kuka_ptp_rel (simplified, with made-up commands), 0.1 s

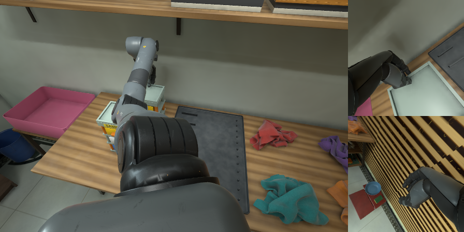R joints -29 54 46 118 76 -79 -9, 380 -562 336, 0 3 -100, 100 6 0, 28, tips 17 24 124, 25 69 125, 6 68 125, -13 41 67. L joints -21 53 71 61 41 -84 -6, 67 842 238, -8 -27 -96, -42 -87 28, 8, tips 16 -34 125, 24 -58 125, 6 -58 124, -14 -43 56. Torso joints 753. Base. Head 80 45. Camera 64 80 750, 12 69 -71, 99 -17 0

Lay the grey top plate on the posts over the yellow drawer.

R: GRIP(27.5)
L: PTP_REL {A1 -0.22, A2 -0.06, A3 0.39, A4 1.00, A5 -0.05, A6 -0.64, A7 0.33}
L: GRIP(19.0)
L: SET_thumb({thumb_x 0.5, thumb_y 5.3, thumb_z -0.5})
L: SET_index({index_x 0.5, index_y -4.6, index_z 0.0})
L: SET_middle({middle_x 0.0, middle_y -4.7, middle_z 0.0})
L: SET_ring({ring_x 0.0, ring_y 0.6, ring_z 2.5})
